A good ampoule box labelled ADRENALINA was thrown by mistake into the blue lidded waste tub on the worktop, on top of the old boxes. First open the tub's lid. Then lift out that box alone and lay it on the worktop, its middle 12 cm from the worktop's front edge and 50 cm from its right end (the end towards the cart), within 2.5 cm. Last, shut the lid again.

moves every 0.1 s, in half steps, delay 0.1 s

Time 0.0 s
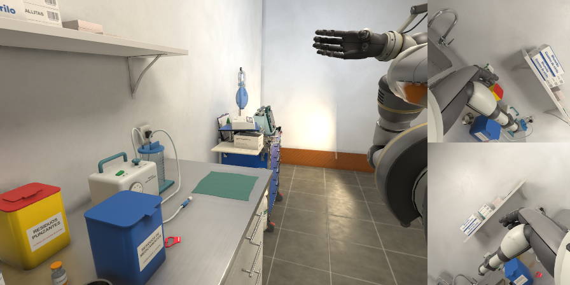C514 R570478393419494442443488581080t513490603i518589604m503590605r489590602l476588586e627560422 L465484283488503599596474513081t513510603i518411604m503411605r489410602l476412586e490551213

hold
R490506501502498499500t500503501i500497501m500496500r500496500l500497501
R474516504506498500500t500505501i500495501m500495500r500495500l500497502
R452532507513496500500m500495500r500495500
R434544509516494499500t500505501i500496501m500498500l500498501
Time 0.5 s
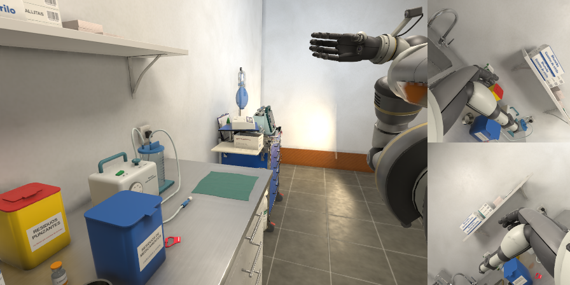C514 R566480394419496441442485580079t513493604i518585605m503586605r490586602l476585587e626562421 L465484283488503599596474513081t513510603i518411604m503411605r489410602l476412586e490551213

R421554509520492498500t500512502i500493501m500496500
R416560507523492499500t499500500i500500499m500499500
R415564503523494501500t500498499i500502499
R415564498523496501500l500499501
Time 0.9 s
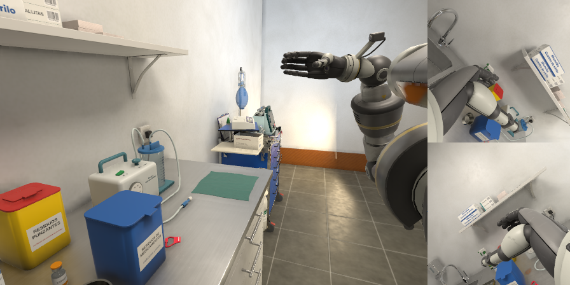C514 R549493395423506437438473573070t512499605i518581606m503583605r490584602l476583588e625569419 L465484283488503599596474513081t513510603i518411604m503411605r489410602l476412586e490551213

R418566495523496501500
R420568493524498503500l501500500e506508494
R419568491522498503500t500499500l500501500e508498498
R420568488523498501500
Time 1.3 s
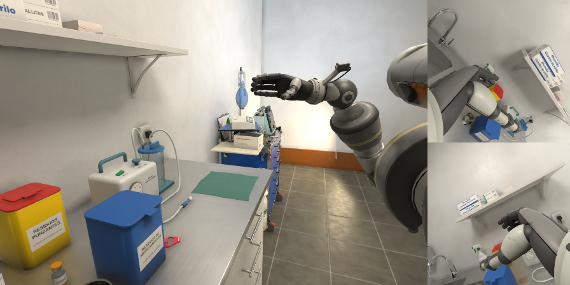C514 R528510394424518437436458565076t512495604i518584605m503583605r490584602l477583589e626573418 L465484283488503599596474513081t513510603i518411604m503411605r489410602l476412586e490551213

R422568486524500503500
R421568484522500503500
R422570481521500501500
R424570481523500501500
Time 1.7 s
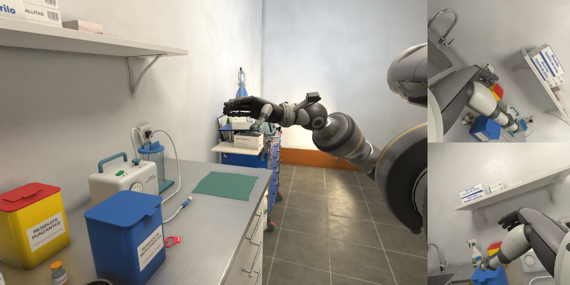C514 R511525390424527440437447556076t512495604i518584605m503583605r490584602l476584588e624567421 L465484283488503599596474513081t513510603i518411604m503411605r489410602l476412586e490551213

R428568479523500501500
R431564481521500501500
R431564481520500502500
R427568476521500499500
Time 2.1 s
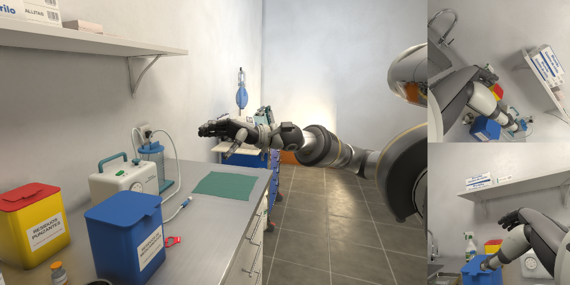C514 R496539386424536446437437546076t512495604i518584605m503583605r490584602l476584588e612570423 L465484283488503599596474513081t513510603i518411604m503411605r489410602l476412586e490551213

R425572472522500497500
R423572471522500497500
R425568472522500495500
R428564473519500494500
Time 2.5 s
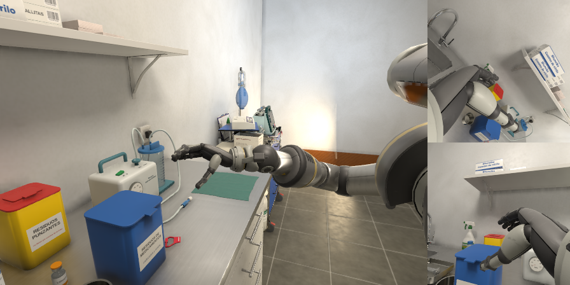C514 R481553381425544451436432536076t512495604i518584605m503583605r490584602l476584588e599579421 L465484283488503599596474513081t513510603i518411604m503411605r489410602l476412586e490551213

R437556476517498494500
R455540483513498496500e456520483
R472524490508500498500e472518484
R488512496504500499500e487512492
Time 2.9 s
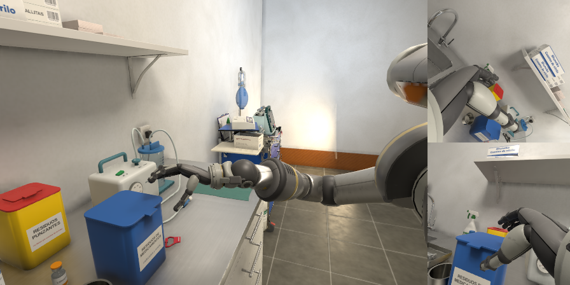C514 R469564377427552456434431528076t512495604i518584605m503583605r490584602l476584588e586584417 L465484283488503599596474513081t513510603i518411604m503411605r489410602l476412586e490551213

Re497504497
hold
hold
hold
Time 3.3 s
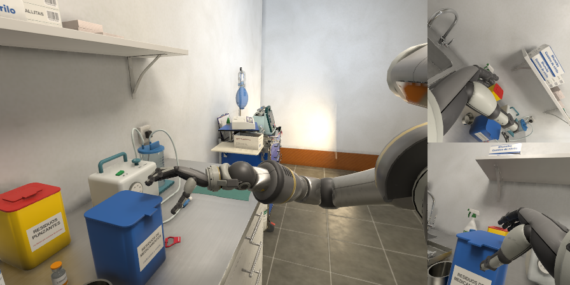C514 R468565377427553457433430527076t512495604i518584605m503583605r490584602l476584588e584586415 L465484283488503599596474513081t513510603i518411604m503411605r489410602l476412586e490551213

R483504493
R466508486500502500500
R456510481
R453508480498502501500
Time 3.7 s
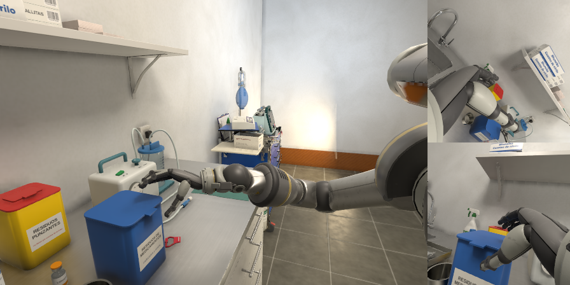C514 R464566375427553457433431527076t512495604i518584605m503583605r490584602l476584588e581588413 L465484283488503599596474513081t513510603i518411604m503411605r489410602l476412586e490551213

R465494484
R480480490
R491460499
R494446502
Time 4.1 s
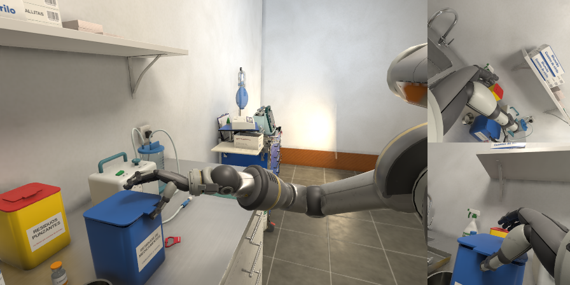C514 R457564372427553457434431528077t512494604i518584605m503583605r490584602l476584588e572589410 L465484283488503599596474513081t513510603i518411604m503411605r489410602l476412586e490551213

R489434504503502497500
R478428505507502496500
R467422509512502492500t501501501
R454424513517502488500
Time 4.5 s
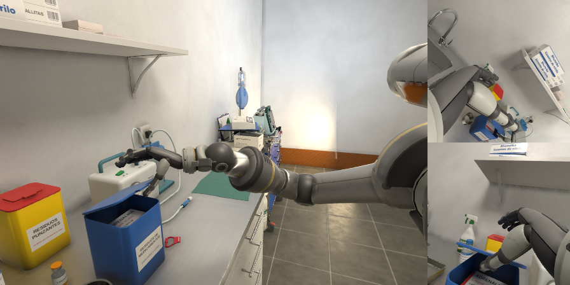C514 R452547373428557461432432526077t512494604i518584605m503583605r490584602l476584588e562577413 L465484283488503599596474513081t513510603i518411604m503411605r489410602l476412586e490551213

R442428515520502485500t501502501
R432438516523504482500
R424450519525504479500
R421462522524502477500
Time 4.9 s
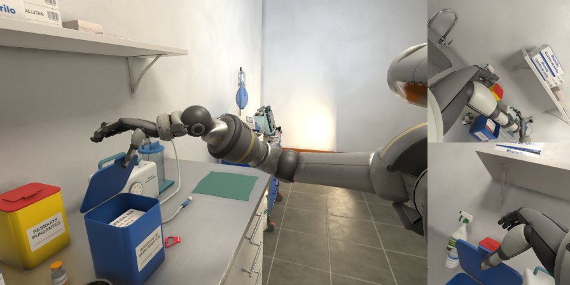C514 R440535377435570471425437517076t513495605i518584605m503583605r490584602l476584588e551562412 L465484283488503599596474513081t513510603i518411604m503411605r489410602l476412586e490551213

R423476523520500479500
R429488521517502482500t500501499
R444496516512502486500
R464498512510500491500t500500499
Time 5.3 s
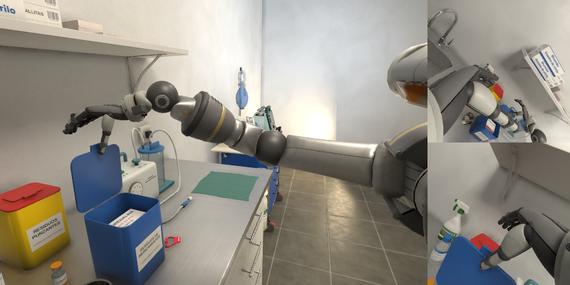C514 R425531381446583483416447509075t513496605i518584605m503583605r490584602l476584588e537545403 L465484283488503599596474513081t513510603i518411604m503411605r489410602l476412586e490551213

R495496504504502494500
R525492492499504496500
R553484481494506496500t500499500
R571482472492506494500
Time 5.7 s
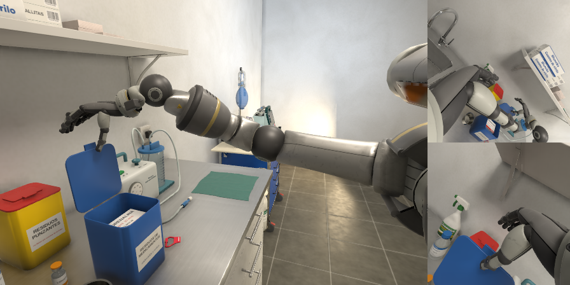C514 R426529381450585485413451510075t513496604i518584605m503583605r490584602l476584588e534541401 L465484283488503599596474513081t513510603i518411604m503411605r489410602l476412586e490551213

R582486469491508490500e534510533
R584496468491508486500
R571508472491508486500
R553520481493510485500
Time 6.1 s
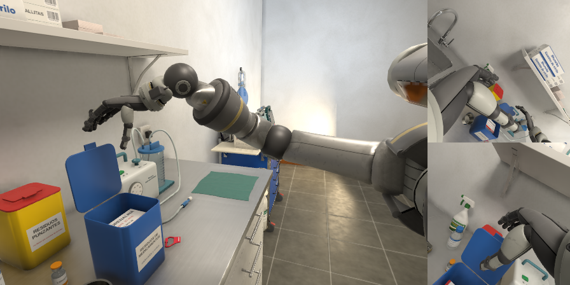C514 R445528373456588482411460519076t513495604i518584605m503583605r490584602l476584588e543543409 L465484283488503599596474513081t513510603i518411604m503411605r489410602l476412586e490551213

R530538490493510485500
R511556494495512485500
R496576501496514482500
R489588504496516480500
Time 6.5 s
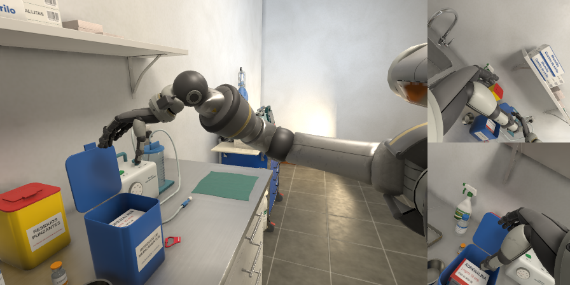C514 R449537372464591482409469528076t513495604i518584605m503583605r490584602l476584588e544545410 L465484283488503599596474513081t513510603i518411604m503411605r489410602l476412586e490551213

R487590504494516483500
R489582504495514485500
R490562503498510488500
R494542502499508492500
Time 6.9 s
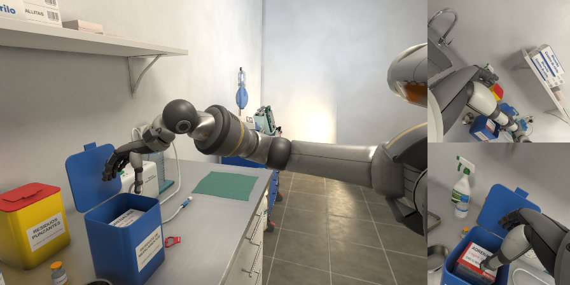C514 R447556373473595482410482539076t513495604i518584605m503583605r490584602l476584588e543551408 L465484283488503599596474513081t513510603i518411604m503411605r489410602l476412586e490551213

R496520501499504496500
R500506500
R500500500
hold
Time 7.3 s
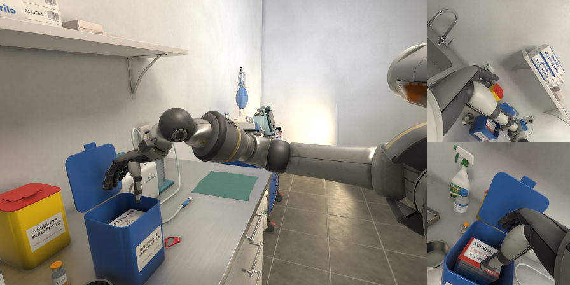C514 R446560373475595482410485541076t513495604i518584605m503583605r490584602l476584588e542553408 L465484283488503599596474513081t513510603i518411604m503411605r489410602l476412586e490551213

R500502500
R497518499
R494536496
R492554494501502497500
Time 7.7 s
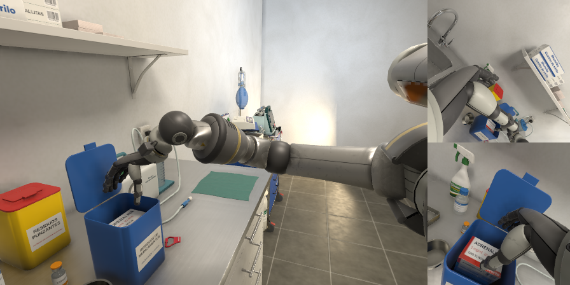C514 R446562373475595482410485541076t513495604i518584605m503583605r490584602l476584588e543554408 L465484283488503599596474513081t513510603i518411604m503411605r489410602l476412586e490551213

R489566493e499536490
R492564494500502500500
R497556497
R500544500
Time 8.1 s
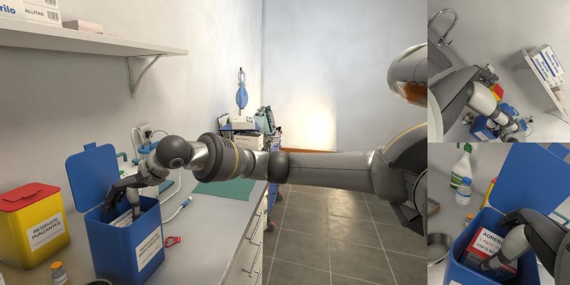C514 R444576372476596483411485542076t513495604i518584605m503583605r490584602l476584588e543560406 L465484283488503599596474513081t513510603i518411604m503411605r489410602l476412586e490551213

R500536500
R501520502
hold
R500500500
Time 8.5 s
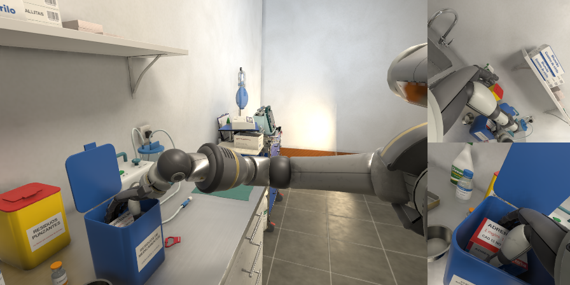C514 R444582372476596483411485542076t513495604i518584605m503583605r490584602l476584588e544564406 L465484283488503599596474513081t513510603i518411604m503411605r489410602l476412586e490551213

hold
Rt500504500i500497500m500498500r500498500l500501500
Rt500507500i500494500m500495500r500495500l500498501
Ri500494500
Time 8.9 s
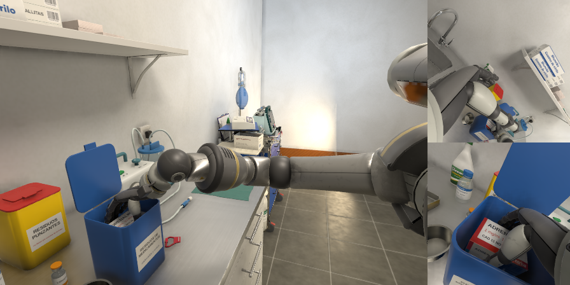C514 R444582372476596483411485542073t513497604i518582605m503582605r490583602l476584588e544564406 L465484283488503599596474513081t513510603i518411604m503411605r489410602l476412586e490551213

Rt499507500i500494500m500495500r500495500l500496502
Rt499507500i500494500m500495500r500495500l500495502
Rt500507500i500494500m500495500r500495500l500495502
Rt500502500i500499500m500495500r500495500l500499500
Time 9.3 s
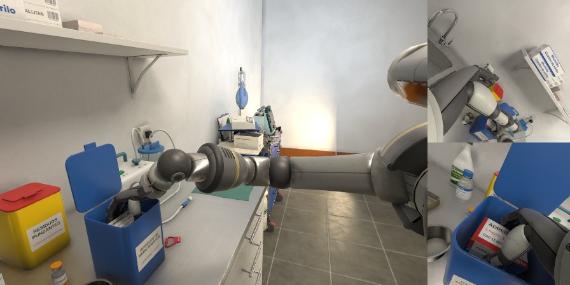C514 R444582372476596483411485542059t512504604i518575605m503576605r490577602l476579590e544564406 L465484283488503599596474513081t513510603i518411604m503411605r489410602l476412586e490551213

Rm500495500r500495500l500501499
Rt500503500i500498500m499500500r500494500l500497501
Rt500509501i500495501m500499500r500499500l500496501
R500498500t500513500i500494500l500495502
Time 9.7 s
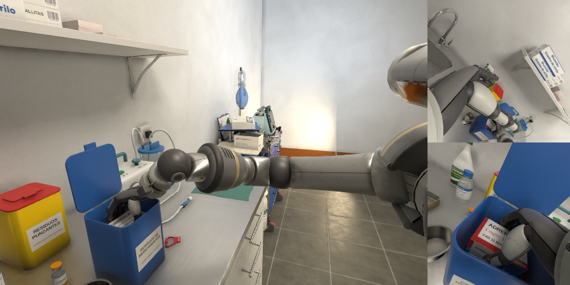C514 R444582372476596483411485542058t513503604i518574605m503574605r489573602l476577591e544564406 L465484283488503599596474513081t513510603i518411604m503411605r489410602l476412586e490551213

R500486500
R500472500m500498500
R500452500t499511500l501499500
R500436500
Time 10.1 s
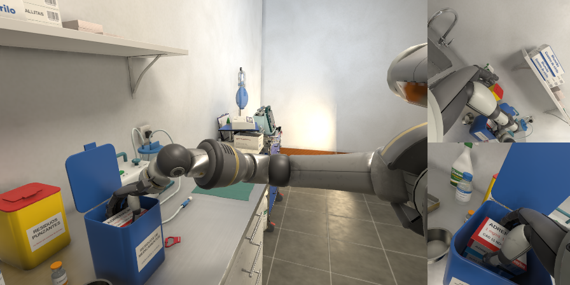C514 R444578372476596483411485542056t514505604i518573605m503574605r489573602l476575592e544563406 L465484283488503599596474513081t513510603i518411604m503411605r489410602l476412586e490551213

R500432500
R500436500
R500450500
R500466500
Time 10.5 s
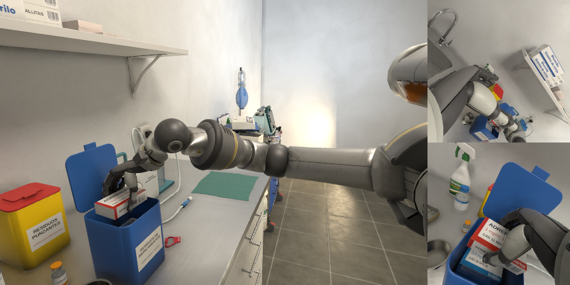C514 R444564372476596483411485542056t513505605i518573605m503574605r489574602l477575591e541555406 L465484283488503599596474513081t513510603i518411604m503411605r489410602l476412586e490551213

R500484500
hold
hold
R507500515
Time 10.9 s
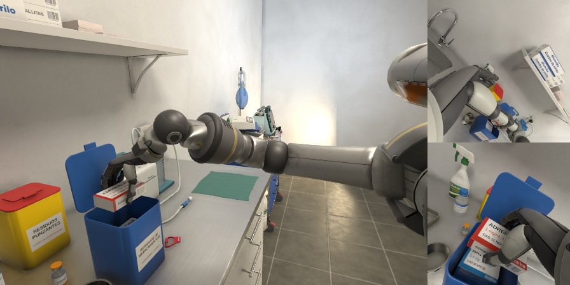C514 R444561372476596483411485542056t513505605i518573605m503574605r489574602l477575591e540553406 L465484283488503599596474513081t513510603i518411604m503411605r489410602l476412586e490551213

R518500534500502500500
R531500557
R541500573500504500500
R546500584e558510542
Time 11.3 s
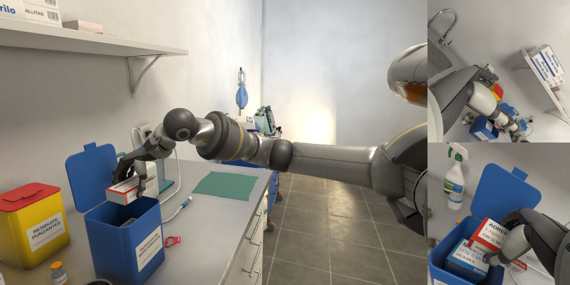C514 R449561381476596483411485543056t513505605i518573605m503574605r489574602l477575591e545553410 L465484283488503599596474513081t513510603i518411604m503411605r489410602l476412586e490551213

R548500587500504500500
R550506589500506500500t498511500
R553510586
R557524578499504498500
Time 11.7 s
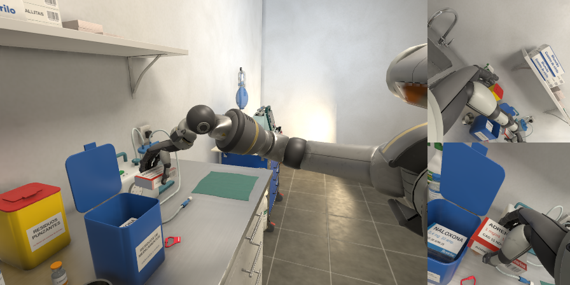C514 R460562400475595484413485547056t513505605i518573605m503574605r489574602l477575591e559555419 L465484283488503599596474513081t513510603i518411604m503411605r489410602l476412586e490551213

R559540569499506498500
R558560555500504500500
R559570544500504500500
R558574536500504500500
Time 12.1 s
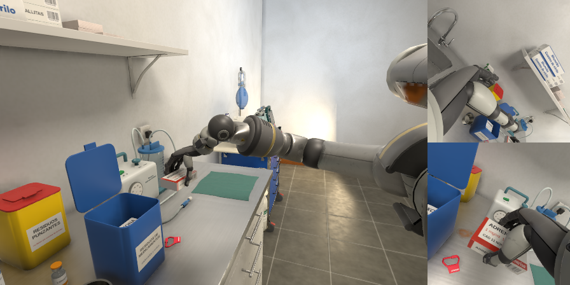C514 R473572414475596485414485549056t512505605i518573605m503574605r489574602l477576591e576557425 L465484283488503599596474513081t513510603i518411604m503411605r489410602l476412586e490551213

R557576534500504500500
R559578531500504500500
R557576532500504500500r501499500l499498501
R554574529
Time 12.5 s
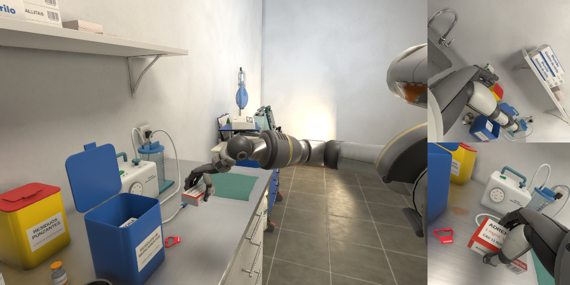C514 R485588421474595486416485552056t512505605i518573605m503574605r489574602l477576591e593559427 L465484283488503599596474513081t513510603i518411604m503411605r489410602l476412586e490551213

R547570527500504500500
R531562517
R515554508l501499500
R503544503
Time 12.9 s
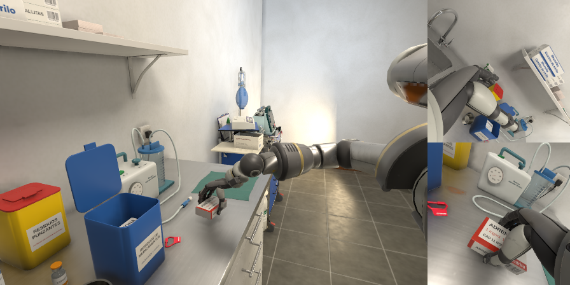C514 R494603426474595486417485554056t512505605i518573605m503574605r490574602l476576592e603559427 L465484283488503599596474513081t513510603i518411604m503411605r489410602l476412586e490551213

R500534500
R500518500
hold
hold
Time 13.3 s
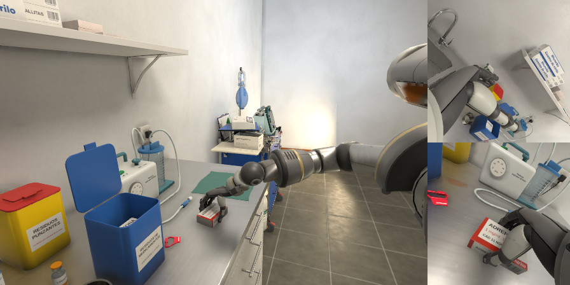C514 R494609426474595486417485554056t512505605i518573605m503574605r490574602l476576591e604561427 L465484283488503599596474513081t513510603i518411604m503411605r489410602l476412586e490551213

hold
Rt500505500i500497500m500499500
Rt500501500i500500501m500499500r500500501l500501500
Rt500499500i500501500m500501500r500501500l500501500
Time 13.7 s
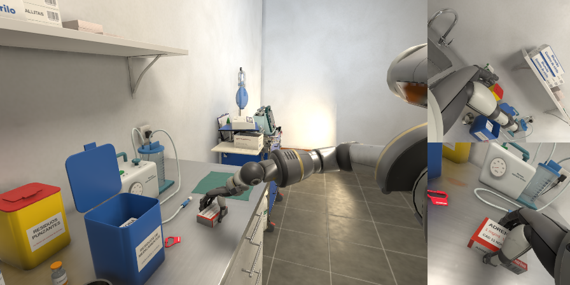C514 R494609426474596486417485554056t513504605i518573605m503574605r490574602l476576591e603561427 L465484283488503599596474513081t513510603i518411604m503411605r489410602l476412586e490551213

Rr500501500l500501500
Rt500499500i500501499m500502500r500502499
Rt500499500i500501500r500502500l500501500
Rt499494500i500505500m500505500r500505500l500504498
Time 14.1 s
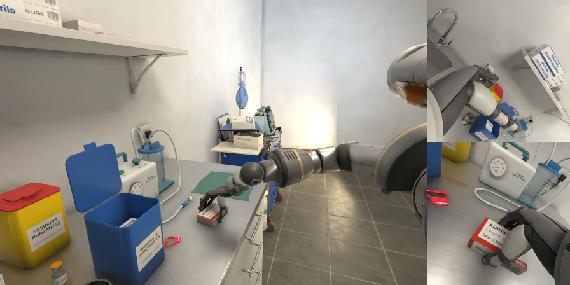C514 R494609426474596486417485554060t513503605i518575605m503576605r490576602l476578591e603561427 L465484283488503599596474513081t513510603i518411604m503411605r489410602l476412586e490551213

Rt499489500i500508501m500508500r500508500l501505498
Rt499488499i500507500l500507497
Rt500490498l500505498
Rr499502500
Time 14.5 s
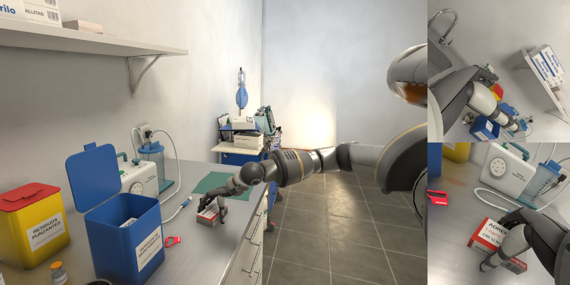C514 R494609426474596486417485554078t512493604i518583605m503583606r490583602l477583588e603561427 L465484283488503599596474513081t513510603i518411604m503411605r489410602l476412586e490551213

hold
R500488500t500499500
R500470500t500503501
R496448499t500505501
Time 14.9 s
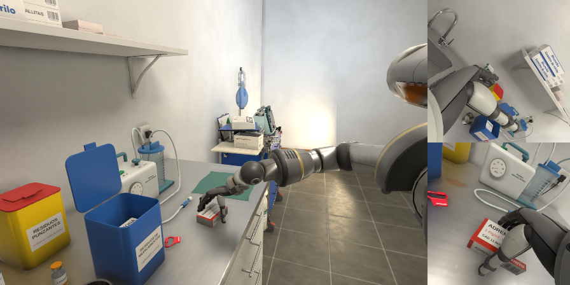C514 R494607426474596486417485554080t512489603i518584605m503583605r489584602l477584588e604561427 L465484283488503599596474513081t513510603i518411604m503411605r489410602l476412586e490551213

R487430498502498499500t500505501
R471424495504494501500
R451428491509488503500
R436430490512486504500
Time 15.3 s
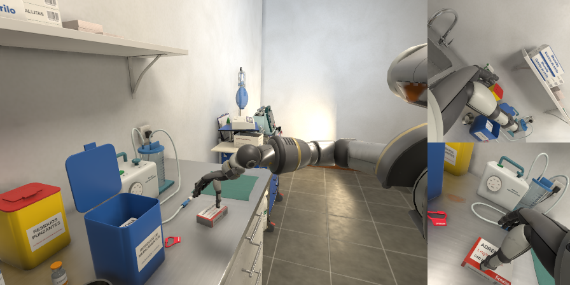C514 R490592425474596488416483551076t513495604i518584605m503583605r489584602l477584588e601558427 L465484283488503599596474513081t513510603i518411604m503411605r489410602l476412586e490551213

R427428488512484504500
R424426487514484504500
R424426487514484504500
R424428487514484504500
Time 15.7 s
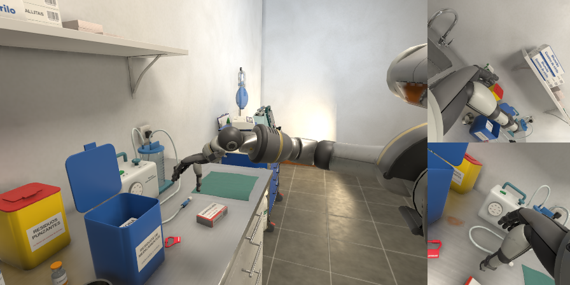C514 R472574422472596494410476537076t513495604i518584605m503583605r489584602l477584588e581559426 L465484283488503599596474513081t513510603i518411604m503411605r489410602l476412586e490551213

R424428487515486506500
R424428485515486506500
R426426486514484504500
R428430486512484504500
